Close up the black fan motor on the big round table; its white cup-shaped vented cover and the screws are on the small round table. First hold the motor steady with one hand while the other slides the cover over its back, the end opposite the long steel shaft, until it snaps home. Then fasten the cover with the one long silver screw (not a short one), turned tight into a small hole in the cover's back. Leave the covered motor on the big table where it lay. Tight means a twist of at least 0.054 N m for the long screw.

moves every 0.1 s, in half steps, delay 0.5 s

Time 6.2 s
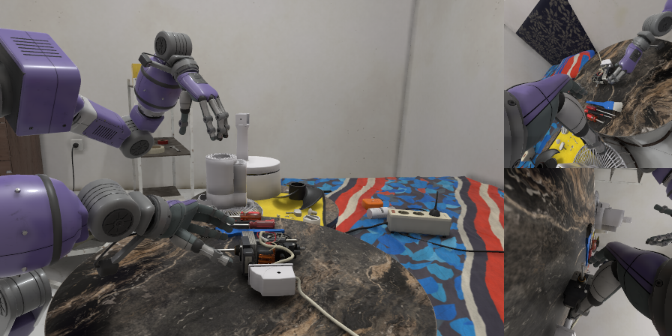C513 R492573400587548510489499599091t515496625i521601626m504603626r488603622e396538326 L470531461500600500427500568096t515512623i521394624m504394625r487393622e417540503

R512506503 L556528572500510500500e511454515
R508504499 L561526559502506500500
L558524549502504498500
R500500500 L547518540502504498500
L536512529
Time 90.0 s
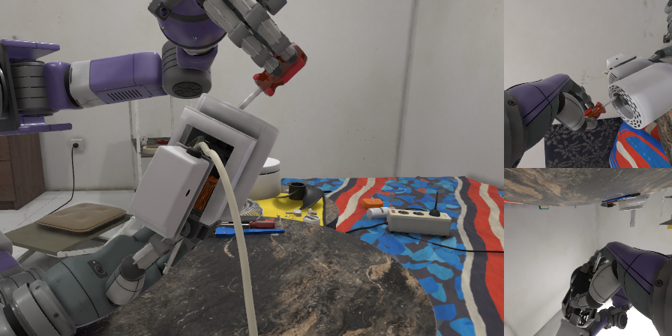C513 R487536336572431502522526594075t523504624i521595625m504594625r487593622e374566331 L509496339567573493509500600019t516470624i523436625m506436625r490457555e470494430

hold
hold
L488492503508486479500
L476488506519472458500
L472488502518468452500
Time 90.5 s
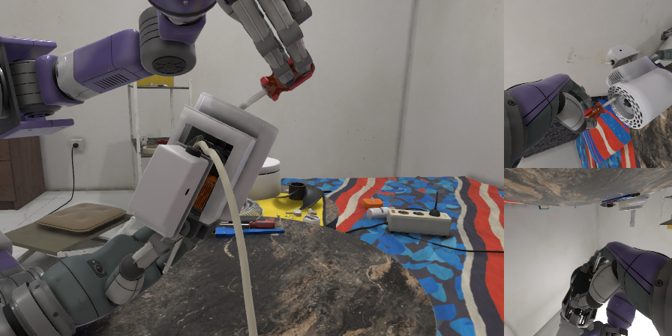C513 R487536336572431502522526594075t523504624i521595625m504594625r487593622e374566331 L510498340555580522485483597019t515470624i523436625m506436625r490457555e465485416

L476492500513468457500
L480496500510476471500
L484500497507484481500
L492500499503492490500
L496502500
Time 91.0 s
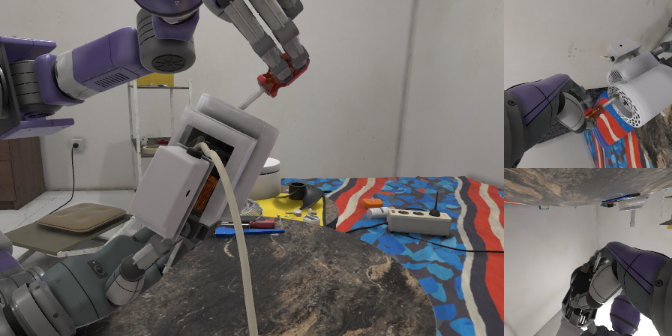C513 R487536336572431502522526594075t523504624i521595625m504594625r487593622e374566331 L508496341564569533473480594019t515470624i523436625m506436625r490457555e464484415

L496504500
L496508500
L496508498
L496510500498504502500
L494508502492520499500
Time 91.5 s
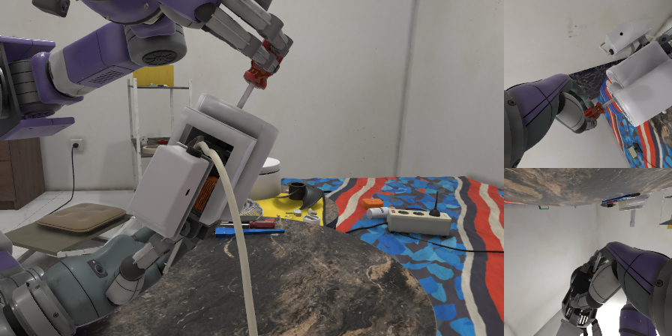C513 R487536336572431502522526594075t523504624i521595625m504594625r487593622e374566331 L504495341571548551450483585019t515470624i523436625m506436625r490457555e461482409

L495504506484536495500m499507497
L495502510480544496500
L495504510477550494500e528532600
L495504512475554494500e523534609
L495504512473556494500t505485496
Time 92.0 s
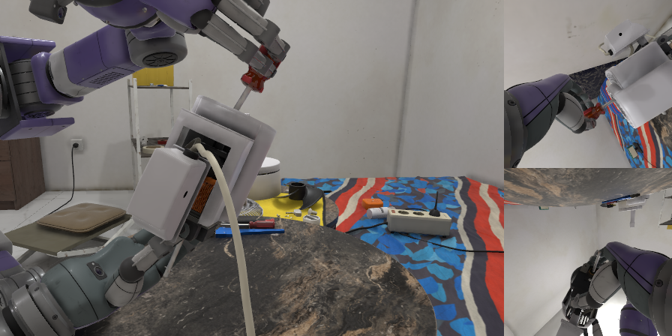C513 R487536336572431502522526594075t523504624i521595625m504594625r488593621e374566331 L504496341571549550451483586019t513470624i523436625m506436625r490457555e462483409

L499504512471558492500
L501502512471560492500
L499502512471564492500
L499504512471562492500
L503502510477546494500e486506551
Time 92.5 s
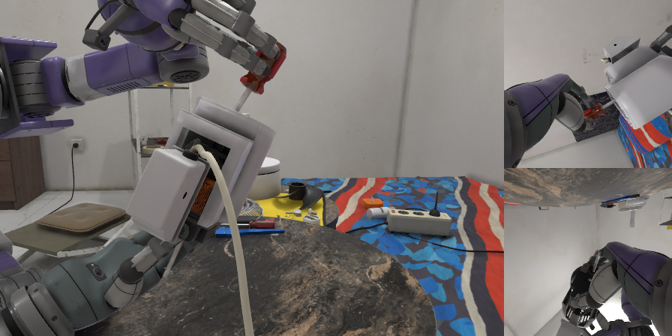C513 R487536336572430502522526594075t523504624i521595625m504594625r488593621e374566331 L503496342586550508489503599019t513470624i523437625m505436625r490457555e469490433

L505502508484532497500
L502500504488524497500
L504502504488520497500
L504502502490520497500
L504502502488526497500
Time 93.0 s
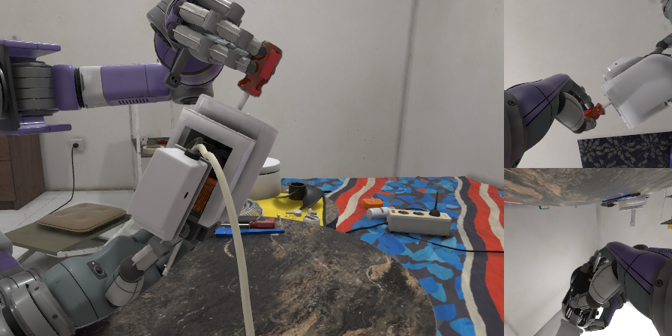C513 R487536336572431502522526594075t523504624i521595626m504594625r488593621e374567331 L503497343577538449544526586019t514471624i523437625m505436625r490457555e468502459

L504502504484536495500
L504504504479544494500
L506502504475548492500e502578428
L508502503475548492500e501562412
L508504503475546492500e500540400
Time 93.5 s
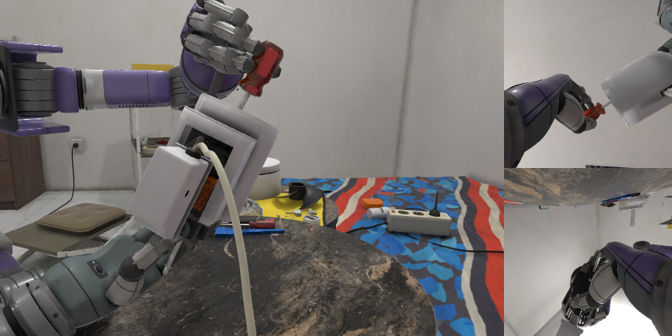C513 R487536336572431502522526594075t523504624i521595626m504594625r488593621e374566331 L503497343563528428564534569019t514471624i523437625m505436625r490457555e467507462

L506504502479542494500e502512398
L504500498488528497500
L502492498496510498500
L502486500
L504486500502498500500
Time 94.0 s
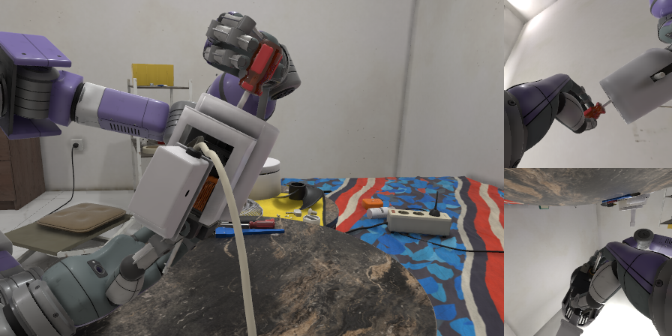C513 R487536336572431502522526594075t523504624i521595625m504594625r488593621e374566331 L504497344530509405586540532019t515471624i523436625m505437625r490457555e467528447

L500488498512482501500
L494490496522464502500
L490490495533448505500
L489490489541440509500
L489492487541444509500
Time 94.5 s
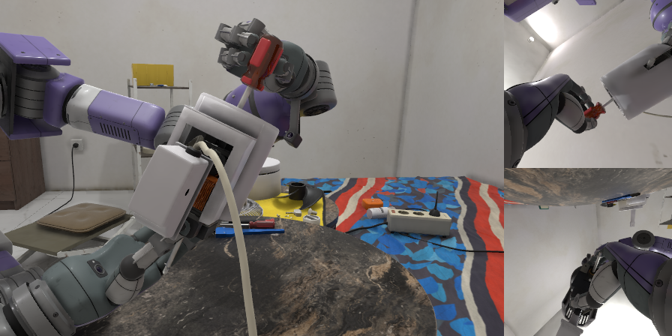C513 R487536336572431502522526594075t523504624i521595625m504594625r488593621e374566331 L505496344510498401591539509019t515471624i523436625m505437625r490457555e468528432

L491494487541446509500t501484495
L495494486539448511500
Rm501480498r500490501 L501494486543444515500
L509498481550436520500
L515498483552430524500
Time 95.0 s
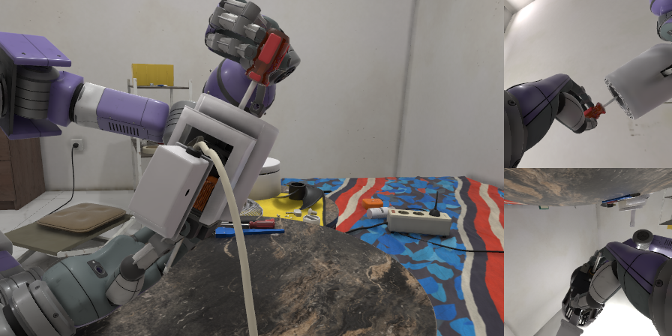C513 R487536336572431502522526594075t523504624i521595625m504594625r488593621e374566331 L505495342543522413580536549019t516471624i523436625m505437625r490457555e468524448

L517500487548434526500
L515502491544440527500
Rr500491500 L514504495538446527500
L510502499526462520500
L504500500513482509500
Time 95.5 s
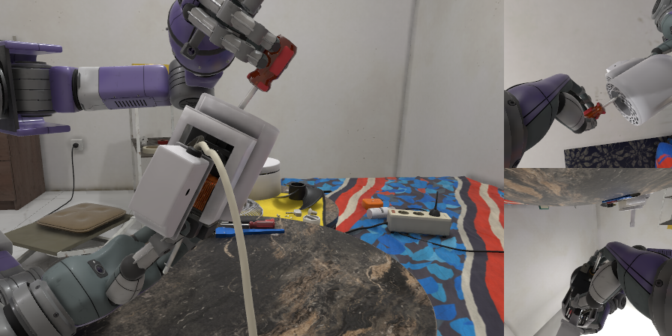C513 R487536336572430502522526594075t523504624i521595625m504594625r487593622e374566331 L506496340572558462538513592019t515471624i523436625m505437625r490457555e470501445

hold
hold
L490494505500482478500
L480490506503466460500
L474490504506462455500
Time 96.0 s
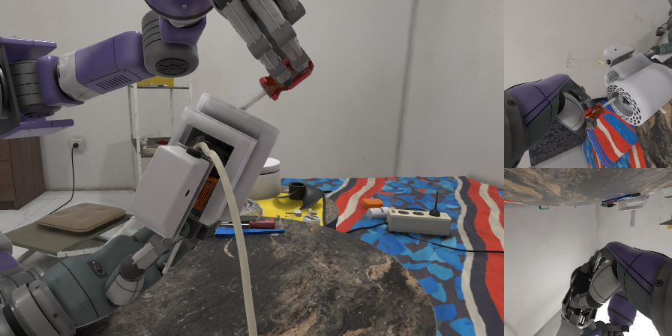C513 R487536336572431502522526594075t523504624i521595625m504594625r487593622e374566331 L510497340561577520492482598019t515471624i523436625m505437625r490457555e465485417

L476492500511466459500
L480496498510476469500
L486500497507486481500
L492502501503492492500
L496502500t500484495
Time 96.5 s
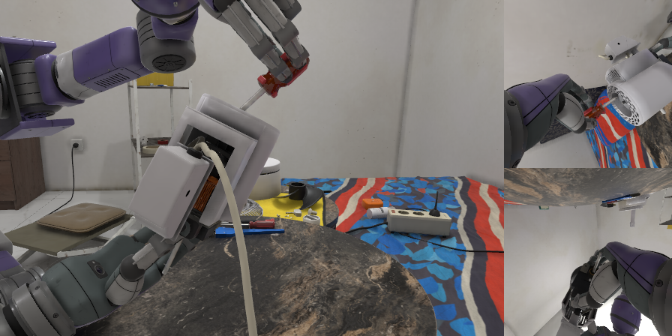C513 R487536336572431502522526594075t523504624i521595625m504594625r487593622e374566331 L508496341566568533473480594019t515471624i523436625m505437625r490457555e464484416

L498504500
L496506498
L494508498
L494510500
L496508500t503485495m501507497
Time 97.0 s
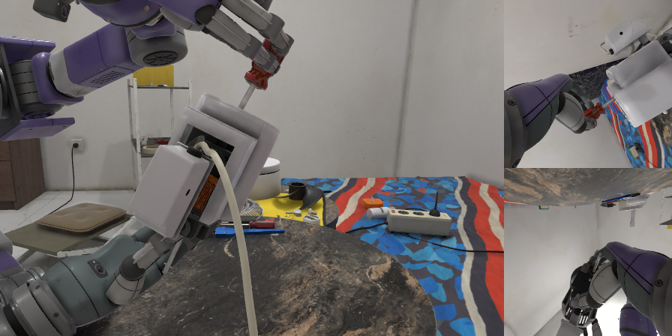C513 R487536336572431502522526594075t523504624i521595625m504594625r487593622e374566331 L504495341571548551450484585019t515471624i523436625m505437625r490457555e462482409

hold
Lt505485496i499508498
hold
hold
L500500500
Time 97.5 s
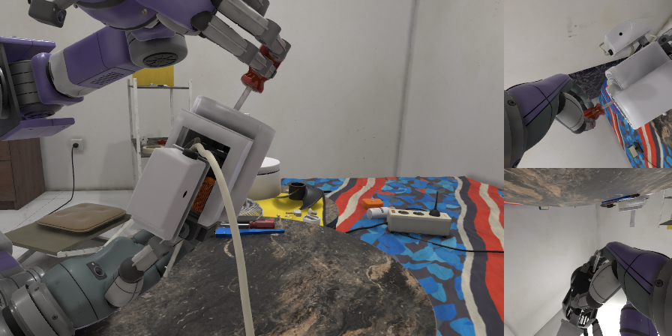C513 R487537336572431503522526594075t523504624i521595625m504594625r487593622e374566331 L504496341571548551450484585019t512470624i523437625m505436625r490457555e462483409

L502494502
L502492502e498492500
L504492502500502502500e498490502
L510492503497510510500
L516494505492518521500
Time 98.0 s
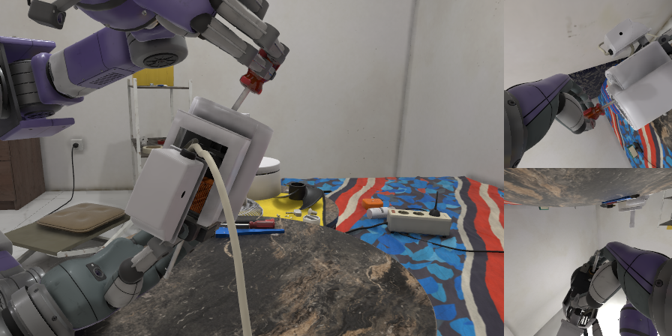C513 R487537336572431503522526594075t523504624i521595626m505594625r487593622e374566331 L504496341571548551450484585019t512470624i523437625m507436625r490457555e462483409

L520500502491526533500
Rt498559481 L522506498491532541500
L520508496491532537500
L516506497492528529500
L508502497497516516500
